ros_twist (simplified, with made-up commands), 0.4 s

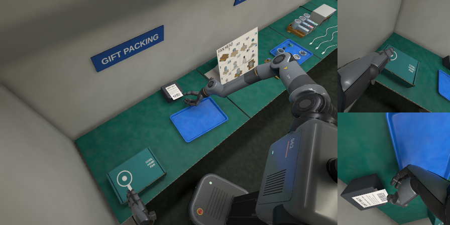R 573 -393 866, 94 15 -31, -34 22 -92, 28, tips 17 24 123, 26 69 124, 6 69 124, -13 41 67. L 469 236 984, -7 -76 -65, -92 -20 34, 28, tips 58 -103 74, 33 -143 97, 6 -153 102, -22 -144 97. Base. Camera 383 272 1838, 21 -45 -87, -89 -46 2

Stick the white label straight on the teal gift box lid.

right_twist: {linear: {x: 0.020, y: 0.001, z: -0.003}, angular: {x: 0.00, y: 0.00, z: 0.00}}
right_gripper: {position: 0.028}
right_thumb: {thumb_x: 0.000, thumb_y: 0.000, thumb_z: 0.000}
right_index: {index_x: 0.000, index_y: 0.000, index_z: 0.000}
right_middle: {middle_x: 0.000, middle_y: 0.000, middle_z: 0.000}
right_ring: {ring_x: 0.000, ring_y: 0.000, ring_z: 0.000}
left_twist: {linear: {x: 0.000, y: 0.000, z: 0.000}, angular: {x: 0.00, y: 0.00, z: 0.00}}
left_gripper: {position: 0.028}
left_thumb: {thumb_x: 0.000, thumb_y: 0.000, thumb_z: 0.000}
left_index: {index_x: 0.000, index_y: 0.000, index_z: 0.000}
left_middle: {middle_x: 0.000, middle_y: 0.000, middle_z: 0.000}
left_ring: {ring_x: 0.000, ring_y: 0.000, ring_z: 0.000}
cmd_vel: {linear: {x: 0.000, y: 0.000}, angular: {z: 0.000}}
